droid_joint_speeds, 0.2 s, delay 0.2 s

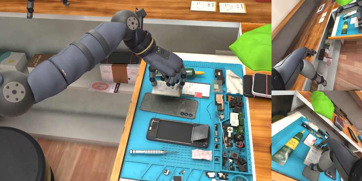R joints 28 35 -22 78 9 -75 60, 608 -429 718, 1 0 -100, 69 -73 0, 40, tips 15 9 124, 15 82 126, 6 46 63, -10 43 56, -22 41 51. L joints 32 -8 -54 112 -10 -115 50, 435 -72 866, 0 0 -100, -100 0 0, 96, tips 15 12 123, 21 -106 124, 4 -106 125, -13 -107 122, -28 -104 102. Torso joints 630. Camera 177 -951 1338, 38 62 -69, 82 -57 -6

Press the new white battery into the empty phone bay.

[-0.37, 0.37, 0.27, 0.08, 0.29, 0.23, -0.10, 0.74, 0.000, 0.000, 0.000, 0.000, 0.000, 0.000, 0.000, 0.000, 0.000, 0.000, 0.000, 0.000, 0.000, 0.000, 0.000, 0.00, 0.00, 0.00, 0.00, 0.00, 0.00, 0.00, 0.00, 0.000, 0.000, 0.000, 0.000, 0.000, 0.000, 0.000, 0.000, 0.000, 0.000, 0.000, 0.000, 0.000, 0.000, 0.000, 0.000]
